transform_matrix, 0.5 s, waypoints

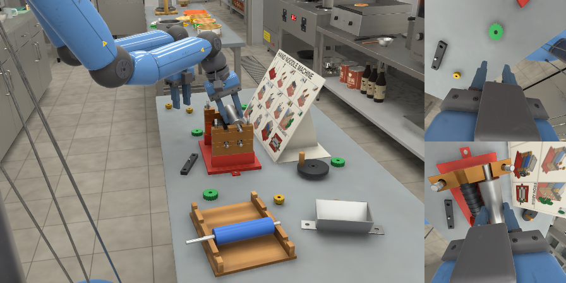R 594 -16 132, 29 -7 -96, 93 -22 29, 36. L 517 234 103, 0 0 -100, -93 -38 0, 36. Base. Camera 103 -1089 600, 33 84 -42, 92 -38 -4
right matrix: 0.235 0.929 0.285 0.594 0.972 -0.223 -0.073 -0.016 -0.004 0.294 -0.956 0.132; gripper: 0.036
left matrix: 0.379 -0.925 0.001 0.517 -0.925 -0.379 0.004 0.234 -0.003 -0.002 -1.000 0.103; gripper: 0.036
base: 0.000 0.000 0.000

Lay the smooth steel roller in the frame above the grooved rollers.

right matrix: 0.240 0.929 0.282 0.594 0.971 -0.228 -0.077 -0.017 -0.007 0.292 -0.956 0.130; gripper: 0.051
left matrix: 0.381 -0.925 -0.004 0.517 -0.925 -0.381 0.000 0.234 -0.002 0.004 -1.000 0.103
base: 0.001 0.000 0.000
